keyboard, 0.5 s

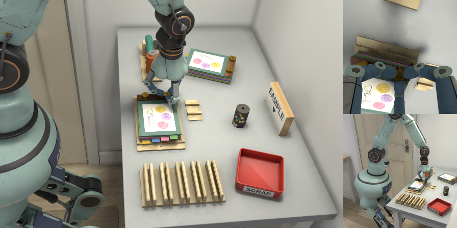R 40 721 770, -1 100 0, 99 1 -13, 13, tips 0 -15 132, 11 9 132, -13 7 132. Base. Camera 1558, 5 72 70, 100 -7 0

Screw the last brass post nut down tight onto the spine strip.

> e36 x13
